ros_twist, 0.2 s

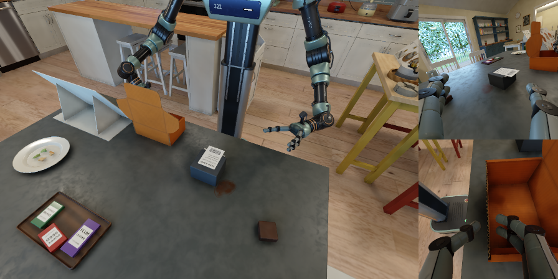R 381 -307 848, 3 64 -77, 100 -5 0, 25, tips 0 -22 146, 12 20 147, -12 20 147. L 454 328 928, 71 -70 -7, -69 -68 -24, 126, tips 0 75 145, 12 -74 147, -12 -74 147. Base. Camera 1101 267 1469, -68 -25 -69, -37 93 3

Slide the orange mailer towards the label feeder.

right_twist: {linear: {x: 0.007, y: 0.054, z: -0.064}, angular: {x: 0.00, y: 0.00, z: 0.00}}
right_gripper: {position: 0.025}
right_thumb: {thumb_x: 0.000, thumb_y: 0.000, thumb_z: 0.000}
right_index: {index_x: 0.000, index_y: 0.000, index_z: 0.000}
right_middle: {middle_x: 0.000, middle_y: 0.000, middle_z: 0.000}
left_twist: {linear: {x: 0.000, y: 0.000, z: 0.000}, angular: {x: 0.00, y: 0.00, z: 0.00}}
left_gripper: {position: 0.126}
left_thumb: {thumb_x: 0.000, thumb_y: 0.000, thumb_z: 0.000}
left_index: {index_x: 0.000, index_y: 0.000, index_z: 0.000}
left_middle: {middle_x: 0.000, middle_y: 0.000, middle_z: 0.000}
cmd_vel: {linear: {x: 0.000, y: 0.000}, angular: {z: 0.00}}
